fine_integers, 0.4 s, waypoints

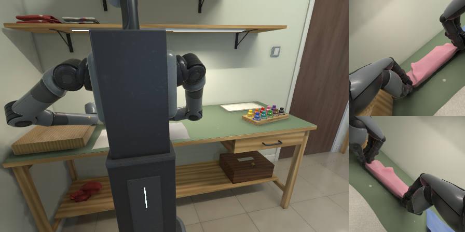R 566 67 28, 33 8 -94, 91 23 34, 0, tips 13 38 122, 23 42 122, 6 48 125, -13 48 121. L 573 245 29, 34 -5 -94, -93 9 -34, 0, tips 15 -35 123, 24 -48 124, 6 -47 124, -13 -48 121. Base. Camera -621 -20 489, 92 -17 -36, -19 -98 -2
56611,6691,2818,17765,22880,4042,0,1334,3813,12185,2309,4248,12198,560,4812,12504,-1262,4766,12112,57303,24491,2944,-19411,21461,-3987,0,1532,-3489,12305,2354,-4790,12408,560,-4673,12433,-1261,-4768,12135,0,0,0

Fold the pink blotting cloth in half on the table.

56590,6653,3127,17765,22884,4021,283,1689,3164,12134,2461,6020,12455,560,6275,12505,-1414,6445,12209,57331,24506,3157,-19419,21465,-3979,166,1783,-3290,12154,2455,-6045,12510,560,-6385,12480,-1414,-6497,12282,-4,0,1
